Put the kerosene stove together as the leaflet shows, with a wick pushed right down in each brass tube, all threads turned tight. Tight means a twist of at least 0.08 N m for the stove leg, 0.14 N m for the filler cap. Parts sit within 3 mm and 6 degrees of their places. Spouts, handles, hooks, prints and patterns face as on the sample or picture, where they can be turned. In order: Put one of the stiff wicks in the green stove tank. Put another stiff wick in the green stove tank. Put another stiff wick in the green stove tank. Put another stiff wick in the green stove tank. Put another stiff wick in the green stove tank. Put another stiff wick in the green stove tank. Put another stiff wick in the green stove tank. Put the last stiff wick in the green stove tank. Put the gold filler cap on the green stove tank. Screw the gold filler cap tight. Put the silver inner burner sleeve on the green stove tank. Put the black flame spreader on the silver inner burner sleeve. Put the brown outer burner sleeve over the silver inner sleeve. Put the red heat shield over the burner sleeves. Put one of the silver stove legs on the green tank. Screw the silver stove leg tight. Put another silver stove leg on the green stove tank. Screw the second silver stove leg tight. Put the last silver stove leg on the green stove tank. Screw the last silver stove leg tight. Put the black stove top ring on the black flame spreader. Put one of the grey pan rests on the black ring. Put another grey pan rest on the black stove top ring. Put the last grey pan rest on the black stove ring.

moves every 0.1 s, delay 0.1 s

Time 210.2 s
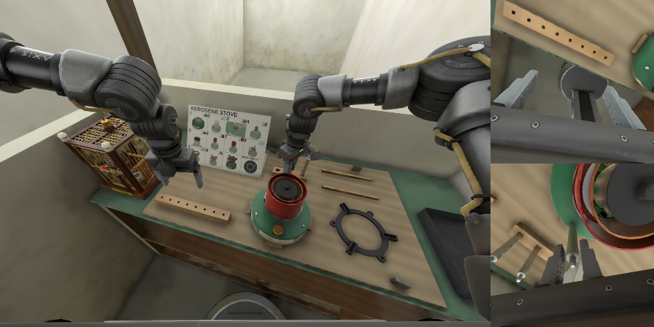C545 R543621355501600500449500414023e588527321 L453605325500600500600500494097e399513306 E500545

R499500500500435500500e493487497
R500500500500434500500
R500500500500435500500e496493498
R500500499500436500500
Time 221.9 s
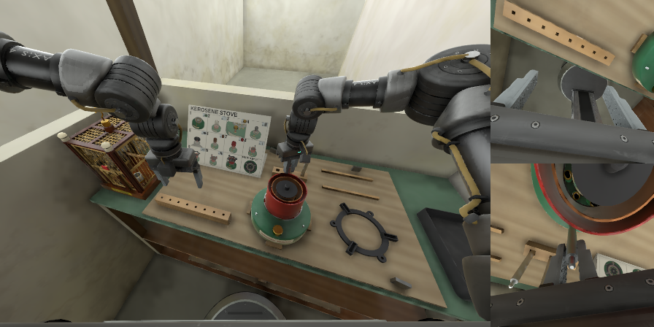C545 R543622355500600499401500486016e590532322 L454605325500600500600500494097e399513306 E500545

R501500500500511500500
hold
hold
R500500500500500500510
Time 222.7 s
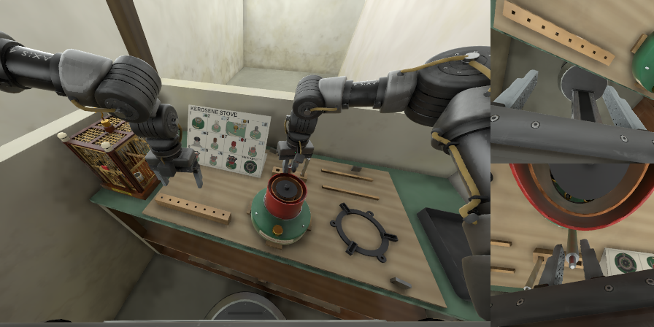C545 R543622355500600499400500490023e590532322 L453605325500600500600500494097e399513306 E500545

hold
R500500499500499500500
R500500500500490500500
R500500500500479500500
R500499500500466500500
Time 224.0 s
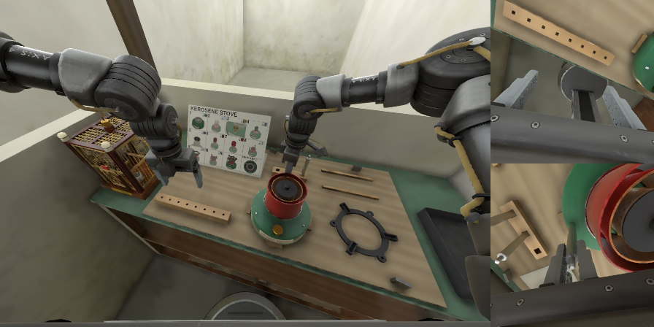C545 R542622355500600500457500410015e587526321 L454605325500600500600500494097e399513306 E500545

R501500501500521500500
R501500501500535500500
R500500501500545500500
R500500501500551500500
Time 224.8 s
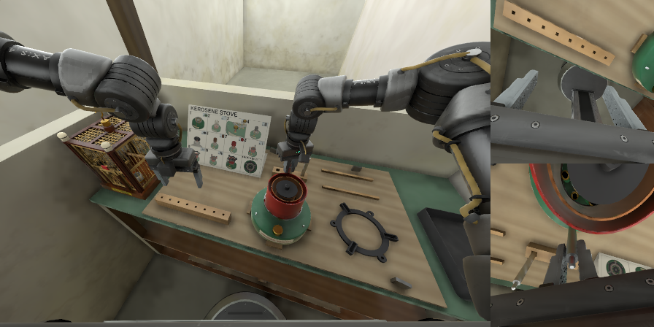C545 R543621355500600499401500487015e590531322 L453605325500600500600500494097e399513306 E500545

hold
hold
hold
R500500500500500500511
hold
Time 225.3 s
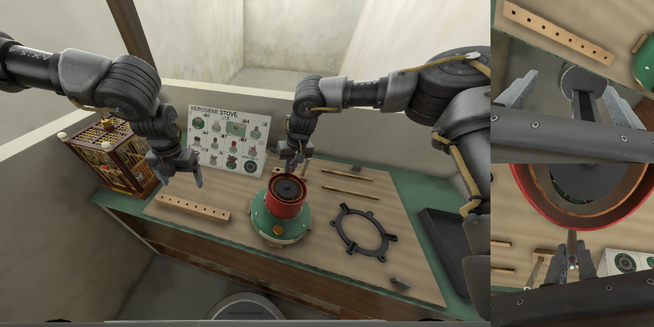C545 R543621355500600499400500490015e590532322 L454605325500600500600500494097e399513306 E500545

hold
hold
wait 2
R500497500
R500491500
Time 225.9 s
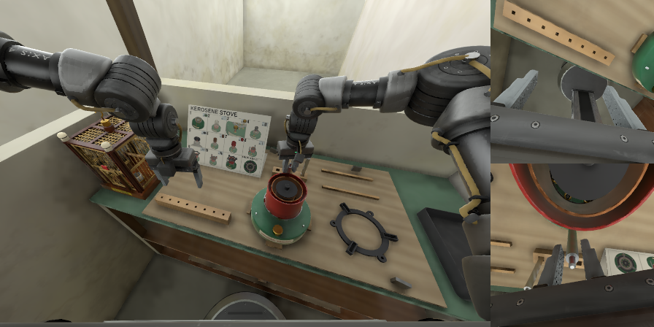C545 R543621355500600499400500490026e590532322 L453605325500600500600500494097e399513306 E500545

R500479500
R500466500e499475492
R501460501500493500500e495463488
R503464504500480500500e492464488
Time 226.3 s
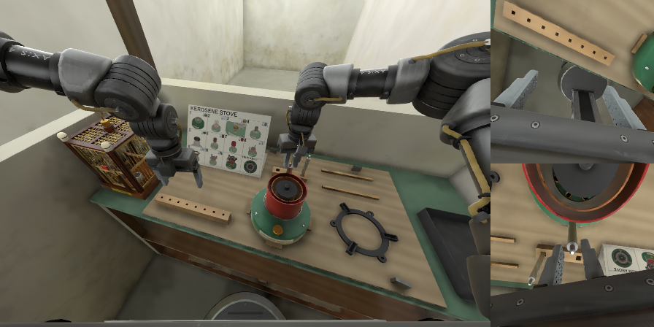C546 R543611355500600499401500488026e590524320 L453605325500600500600500494097e399513306 E500545

R504476508500466500504e491474491
R505488512500457500500
R506498513500452500500
R507502514500450500500
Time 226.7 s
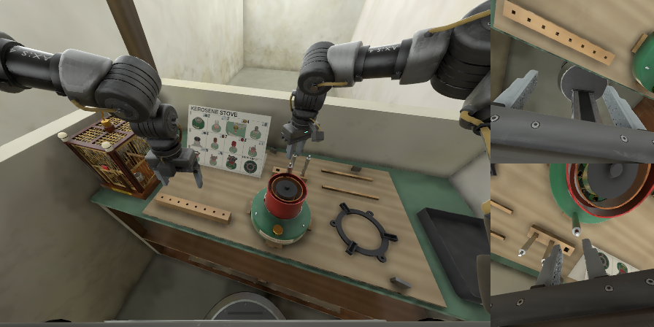C546 R545605359500600499425500434030e587516317 L453605325500600500600500494097e399513306 E500545

R507504513500449500500
R506503512500449500500
R506503512500449500500e495502502
R506504513501450500500e498507504
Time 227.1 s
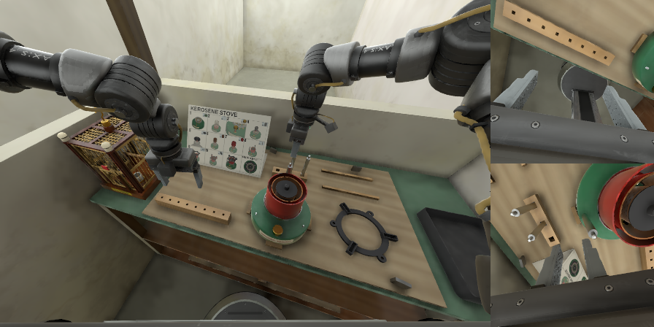C545 R547606364500600499482499402030e584516318 L454605325500600500600500494097e399513306 E500545

R507506513501450500500e498508505
R507508513500449500500e497509505
R506509513500450500500e497512506
R506511513500449500500e498514506
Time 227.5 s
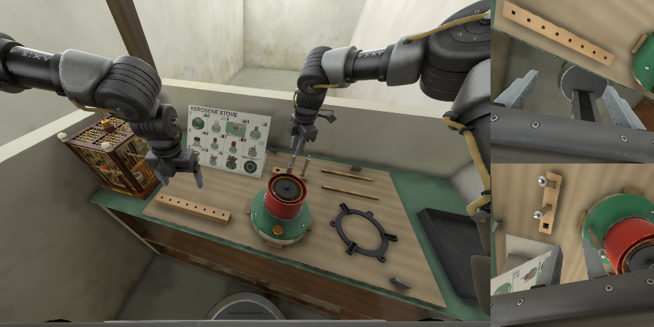C545 R549608369500600500538499408030e583520319 L453605325500600500600500494097e399513306 E500545

R506512513501449500500e498513506
R507512513500449500500e497514506
R507512513500449500500e495513506
R506511513500450500500e496513505
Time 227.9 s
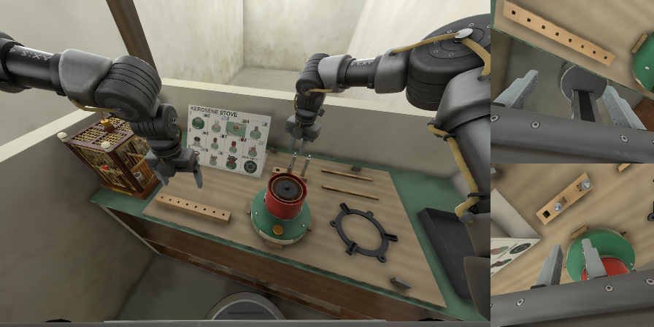C545 R552613375500600500591500459030e582525322 L453605325500600500600500494097e399513306 E500545

R506511513501450500500e497513505
R506511512501450500500e496512505
R506512512500450500500e495512504
R506512513500450500500e493514505
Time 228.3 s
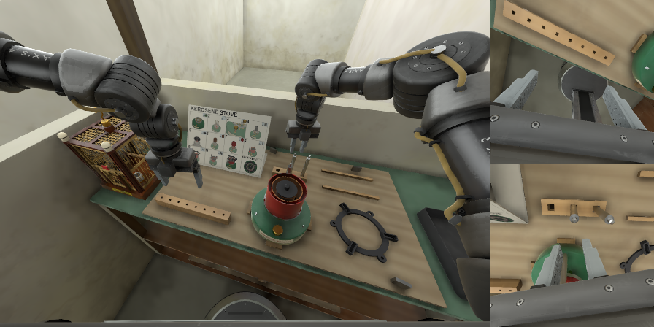C545 R554617379500600500599500516030e580530324 L453605325500600500600500494097e399513306 E500545

R506511513500451500500e493515505
R506510512500454500500e493516505
R505508509500463500500e493512504
R503506506500474500500e496508502
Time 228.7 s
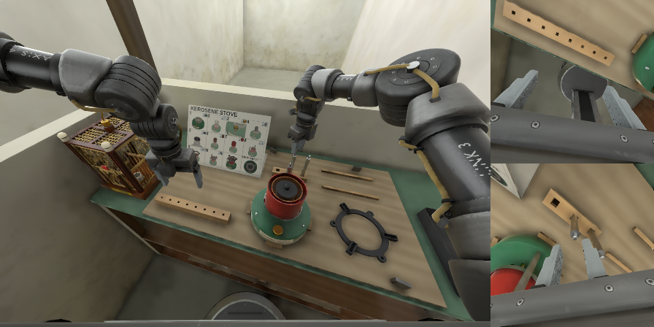C546 R556621383500600500573500569030e577535326 L453605325500600500600500494097e399513306 E500545

R502503504501485500500
R501501501500493500500
R500500500
hold
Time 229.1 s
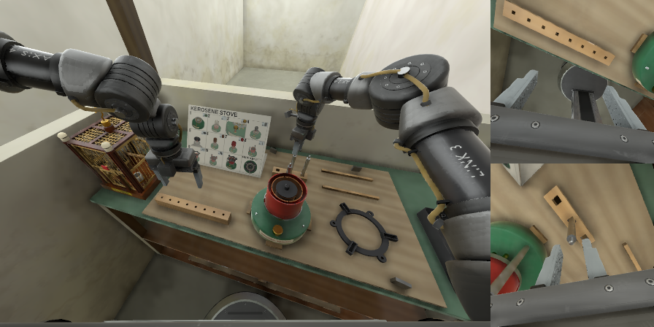C545 R556622384500600500562500578030e576536326 L453605325500600500600500494097e399513306 E500545

hold
R500505500
R499510501
R498517501
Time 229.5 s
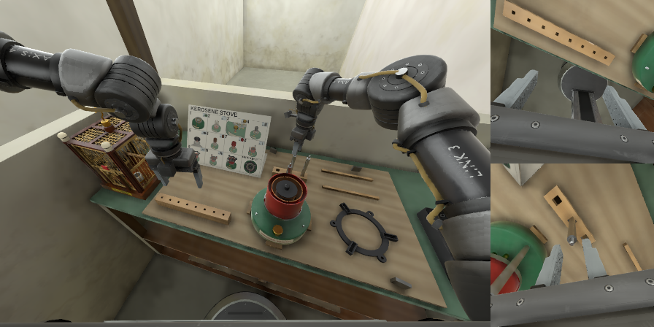C545 R556624384500600500563500578030e575537326 L453605325500600500600500494097e399513306 E500545

R498520501e501517503
R499523500e502519503
R500522500e501519503
R500517500e500513502
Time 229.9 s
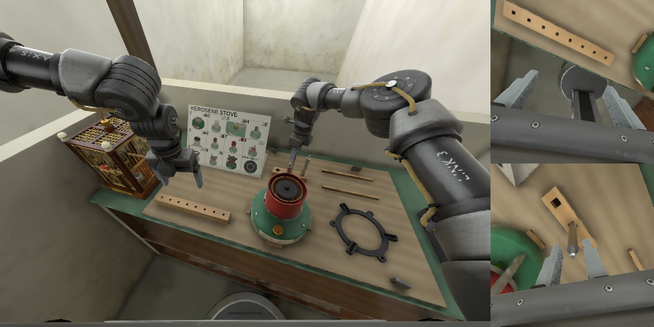C546 R556632385500600500563500578030e575544327 L453605325500600500600500494097e399513306 E500545

R500512500500500500470
R500506500
hold
hold
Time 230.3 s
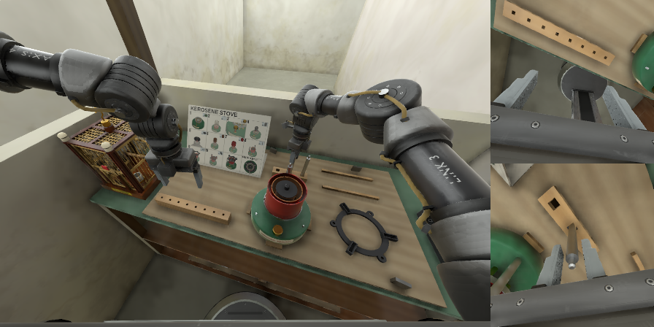C545 R556635385500600500563500578016e575546328 L453605325500600500600500494097e399513306 E500545

hold
hold
R500499500
R500493500
R500484500
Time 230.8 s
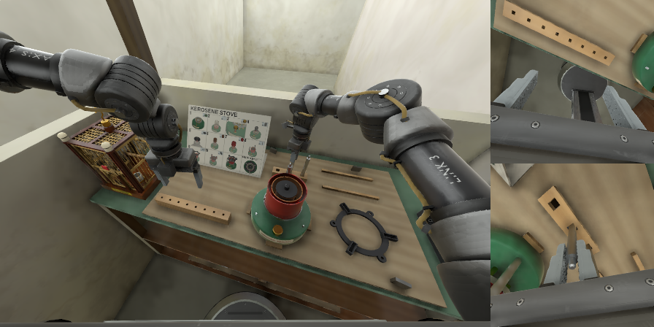C546 R556635385500600500563500578015e575546328 L453605325500600500600500494097e399513306 E500545

R499469499501499500500
R497456496500497500500
R491445488500490500500
R485441479500483500500
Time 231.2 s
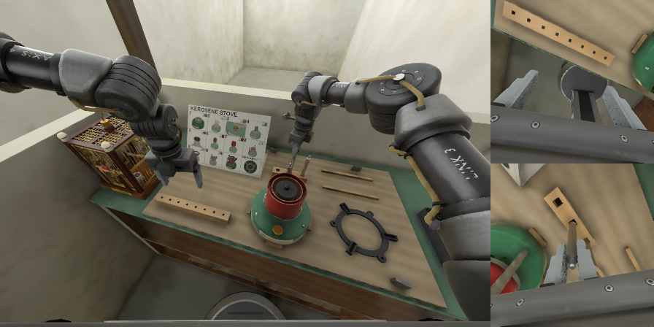C546 R555620383500600500559500581015e576536326 L453605325500600500600500494097e399513306 E500545

R479437471500475500500
R475435466500472500500
R474436465499471500500
R475437465499471500500
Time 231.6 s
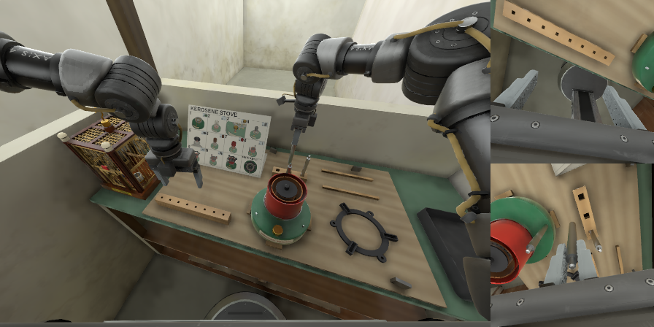C545 R546596372500600501528499596015e579516318 L453605325500600500600500494097e399513306 E500545

R476446468499473500500e491454474
R478456470499474500500e490458474
R480473473499476500500e493470480
R480485473500476500500
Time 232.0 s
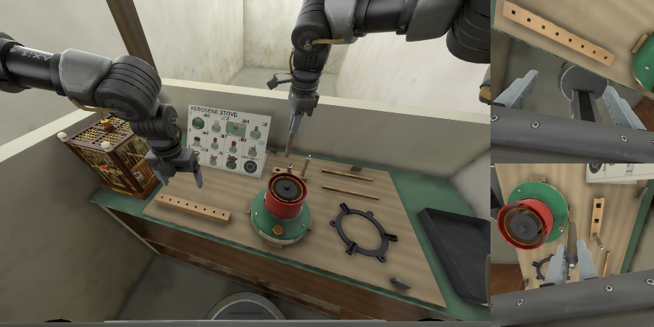C545 R538579360500600500494500600015e576500309 L454605325500600500600500494097e399513306 E500545

R475497467500472500500
R470502459500465500500
R463506451499458500500e498493494
R460506447499455500500e493493494
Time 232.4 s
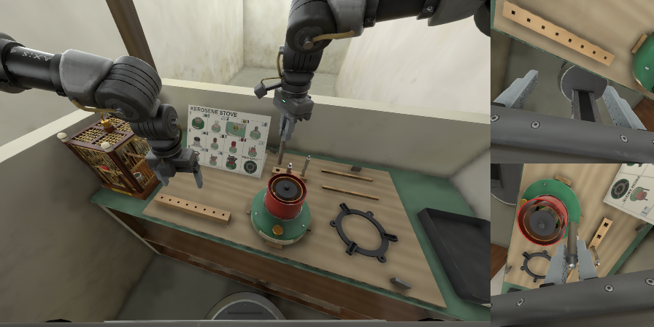C546 R527579345500600500451500587015e576496305 L453605325500600500600500494097e399513306 E500545

R463507451499458500500
R468509457499463500500
R478518470499474501500
R486528481500484501500
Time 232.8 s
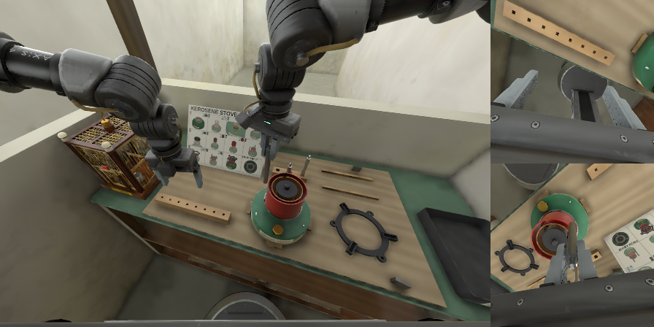C545 R515583328500600500416500554015e572494305 L454605325500600500600500494097e399513306 E500545

R494539491500492501500
R498544497
R500547500
R500545501
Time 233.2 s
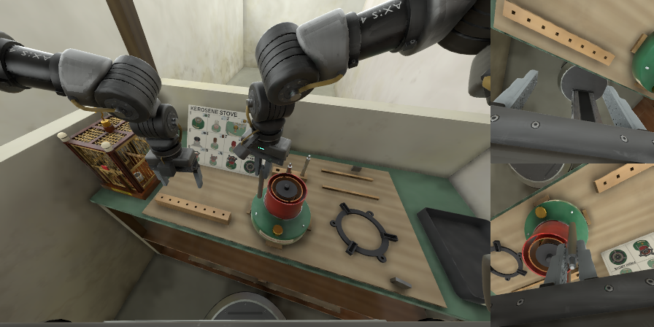C545 R513599326500600500412500548015e569503311 L453605325500600500600500494097e399513306 E500545

R500542500
R500538499
R500529499e493517510
R500519500
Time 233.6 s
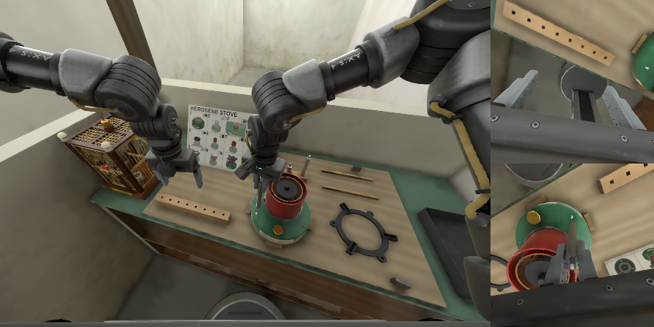C546 R513614326500600500412500548015e567513317 L453605325500600500600500494097e399513306 E500545

R500508500
hold
hold
hold
hold
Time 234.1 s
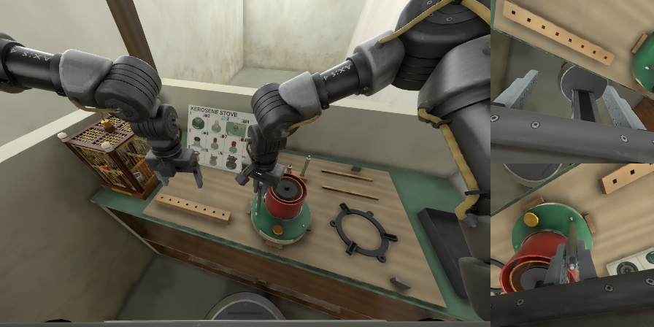C545 R513616326500600500412500548015e566514318 L453605325500600500600500494097e399513306 E500545

R498502497
R496505495499500499500
R495508494
R497509496
R499509498
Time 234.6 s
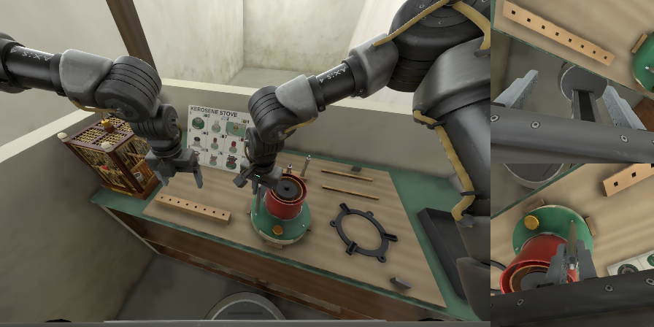C545 R512619324501600499412501548015e564516319 L454605325500600500600500494097e399513306 E500545

R500508500
R500505500
hold
hold
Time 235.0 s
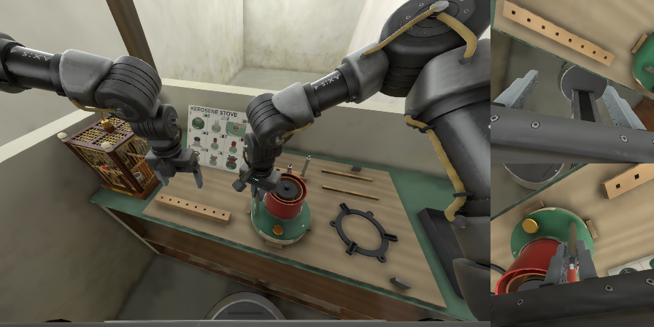C545 R512621324500600499412501548015e564517320 L453605325500600500600500494097e399513306 E500545

hold
R501501500500513500500
R501501500500528500500
R501501500500545500500
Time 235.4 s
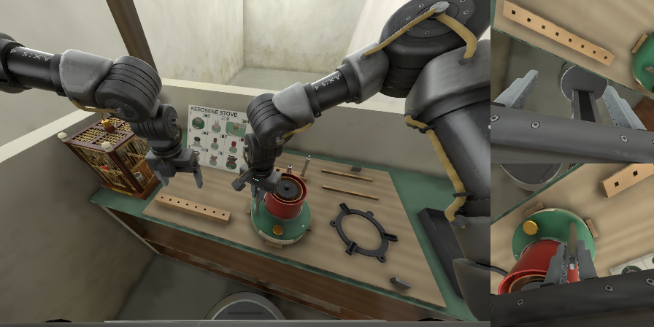C545 R512621324500600499421500561015e565518320 L454605325500600500600500494097e399513306 E500545

R501501500500556500500
R501501500500563500500e505508503
R501501500500565500500
R501501500500565500500
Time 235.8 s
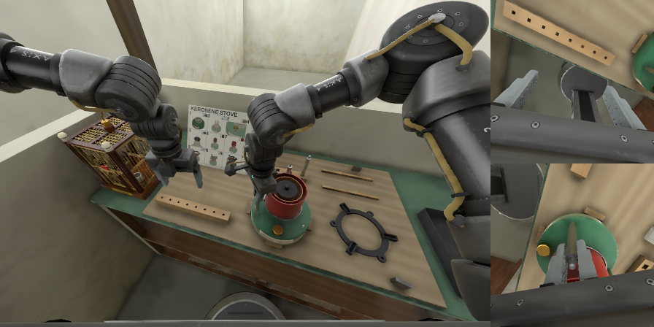C545 R512620324499600500497500600015e566521321 L454605325500600500600500494097e399513306 E500545

R501501500500565500500
R501501500500564500500
R501501499500565501500e504508503
R500501499500566501500
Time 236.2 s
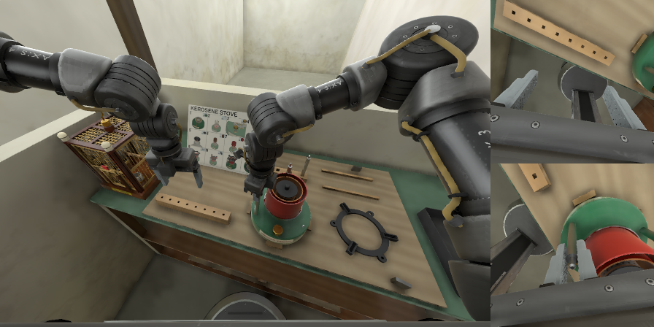C545 R512620324499600500564500577015e568524323 L454605325500600500600500494097e399513306 E500545

R500501499500566500500
R500501499500565500500
R500501499500564501500
R500501499500564501500e501507502
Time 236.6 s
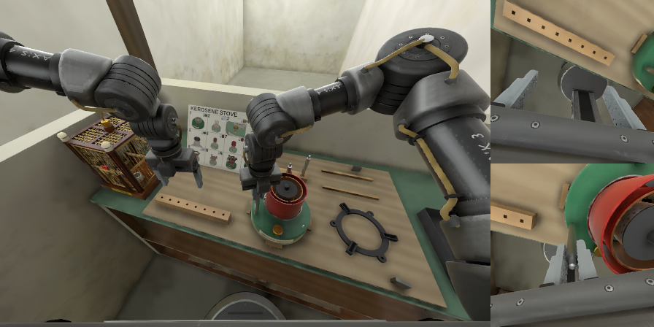C546 R512620324500600501600500502015e568528324 L453605325500600500600500494097e399513306 E500545

R500501499500564501500e500500500
R500501499500565501500e498495498
R500501499500565501500
R500501500500565500500
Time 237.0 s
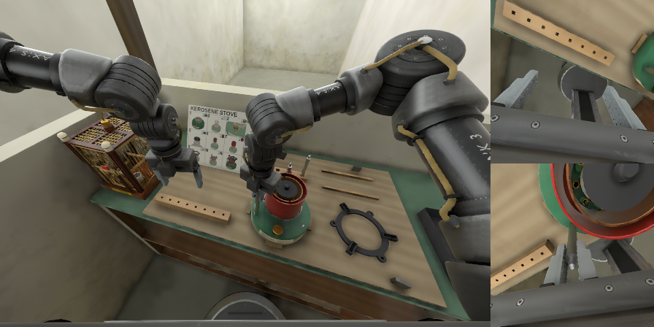C545 R512620324501600501559500419015e568527324 L454605325500600500600500494097e399513306 E500545

R499501500500564500500e498499500
R500501500500565501500e499496499
R499501500500565500500
R499501500500565500500
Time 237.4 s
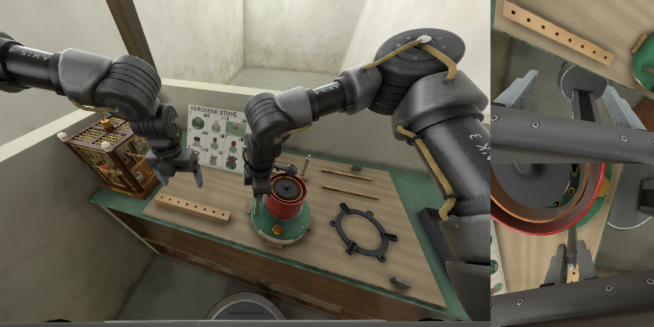C545 R512621324501600500489500401015e567528324 L453605325500600500600500494097e399513306 E500545

R500501500500563500500e501506502
R500501500501553500500e498494498
R500501500501542500510
R500501500501526500508
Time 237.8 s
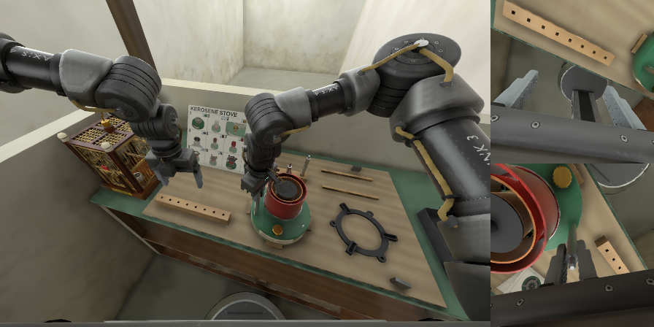C545 R512621324501600500426501433015e567527324 L453605325500600500600500494097e399513306 E500545

R500501501500513500500
R500500501
hold
hold
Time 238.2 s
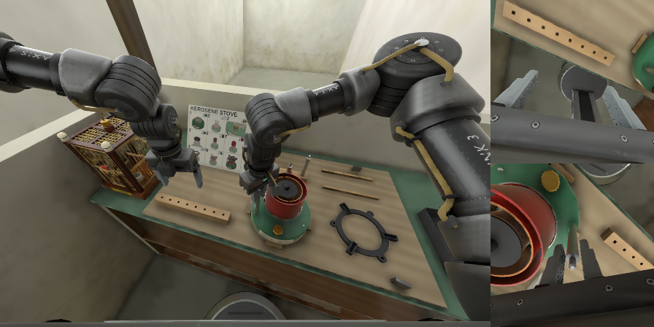C545 R511621324501600499419500442023e567528324 L453605325500600500600500494097e399513306 E500545

hold
hold
hold
R500499500500487500500
R500498499500472500500e498491497
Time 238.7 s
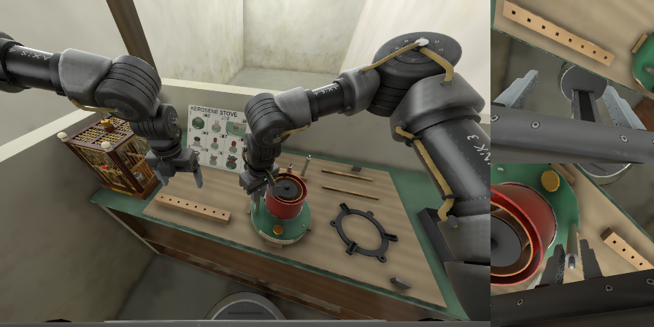C545 R511621324501600500419501441023e567528324 L453605325500600500600500494097e399513306 E500545

R500498499500453500500
R500499499500442500500
R500500500500436500500
R500500500500434500500e497490496
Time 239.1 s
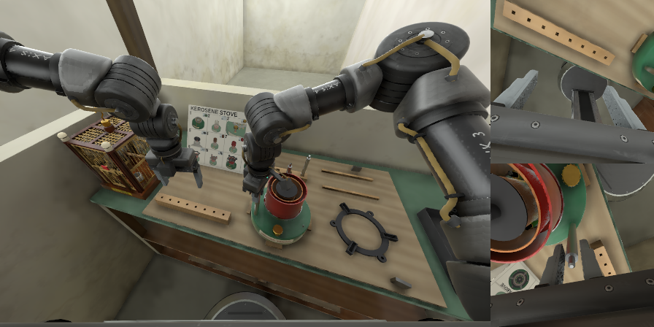C545 R512620324501600500469501405023e566525323 L454605325500600500600500494097e399513306 E500545

R501500500500434500500
R500500500500434500500
R500500499500434500500e498490496
R500500499500434500500
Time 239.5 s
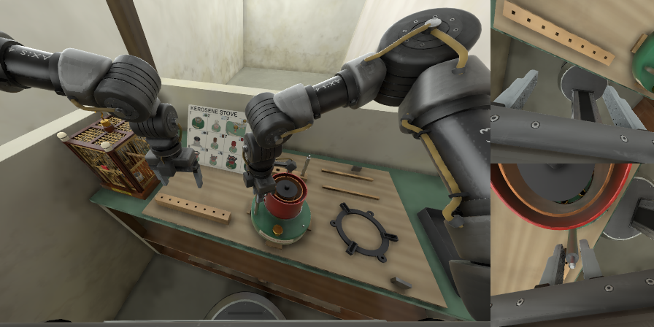C545 R511620324500600501562500421023e565521321 L454605325500600500600500494097e399513306 E500545

R500500500500434500500
R500500500500433500500e498490496
R500500500500434500500
R501499499500434500500
